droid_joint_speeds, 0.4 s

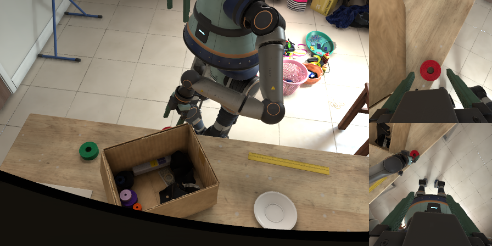R joints 136 7 -87 90 -44 97 -93, 283 33 1251, 0 0 -100, 0 -100 0, 80. L joints 44 48 -61 121 46 -84 51, 423 176 889, 33 -8 -94, -22 -98 1, 80. Torso joints 392. Camera 806 759 1860, -36 -46 -81, -80 60 1

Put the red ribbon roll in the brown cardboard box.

[0.00, 0.00, 0.00, 0.00, 0.00, 0.00, 0.00, 0.00, -0.05, -0.01, -0.03, -0.05, -0.06, 0.07, -0.01, 0.00, -0.001]
